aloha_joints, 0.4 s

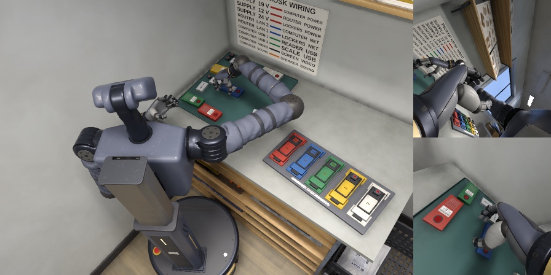R joints 78 59 -80 100 98 -57 -23, 542 -214 95, -1 0 -100, 51 86 0, 50, tips 15 14 125, 24 79 126, 6 80 125, -10 41 66, -21 39 60. L joints -7 12 -22 137 110 -45 19, 268 -24 281, -52 -77 38, -85 41 -34, 52, tips 15 -14 124, 21 -80 125, 4 -80 125, -12 -81 122, -27 -83 109. Torso joints 619. Base. Camera -494 -379 1154, 57 17 -80, 9 -99 -15
[-0.119, 0.207, -0.376, 2.388, 1.926, -0.791, 0.325, 0.54, 0.015, -0.014, 0.124, 0.021, -0.080, 0.125, 0.004, -0.080, 0.125, -0.012, -0.081, 0.122, -0.027, -0.083, 0.109, 1.370, 1.030, -1.394, 1.746, 1.711, -0.988, -0.394, 0.52, 0.015, 0.014, 0.125, 0.024, 0.079, 0.126, 0.006, 0.080, 0.125, -0.010, 0.041, 0.066, -0.021, 0.039, 0.060, 0.619, 0.000, 0.000, 0.000]

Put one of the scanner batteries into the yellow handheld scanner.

[-0.118, 0.208, -0.376, 2.388, 1.925, -0.791, 0.326, 0.54, 0.015, -0.013, 0.124, 0.021, -0.080, 0.125, 0.004, -0.080, 0.125, -0.012, -0.080, 0.122, -0.028, -0.084, 0.110, 1.390, 0.690, -1.390, 1.442, 1.656, -1.011, -0.387, 0.53, 0.016, 0.014, 0.125, 0.024, 0.079, 0.126, 0.006, 0.080, 0.125, -0.010, 0.041, 0.066, -0.021, 0.039, 0.059, 0.619, 0.000, 0.000, 0.000]
